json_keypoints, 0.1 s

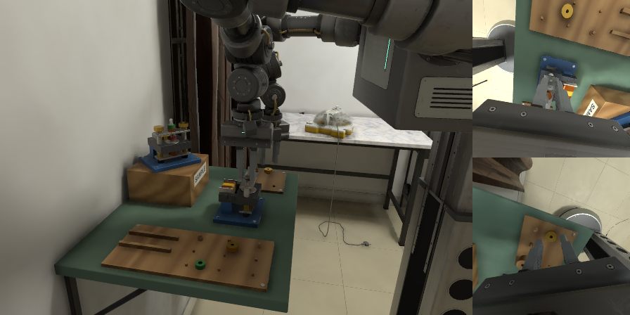R 356 -211 54, 0 0 -100, -89 -45 0, 34. L 408 77 125, -1 0 -100, 100 -10 -1, 16. Base. Camera 365 804 435, 9 -93 -35, -99 -10 2
{"right": {"points": [355.9, -210.7, 174.4, 379.8, -198.8, 54.3, 331.6, -223.1, 54.5]}, "left": {"points": [409.1, 76.7, 244.6, 425.8, 75.1, 124.5, 390.1, 78.6, 124.8]}, "base": [0.0, 0.0, 0.000]}

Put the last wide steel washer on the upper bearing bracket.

{"right": {"points": [355.8, -210.6, 174.5, 379.6, -198.8, 54.4, 331.5, -223.0, 54.6]}, "left": {"points": [408.8, 77.6, 234.5, 422.7, 76.3, 114.4, 393.2, 79.2, 114.6]}}
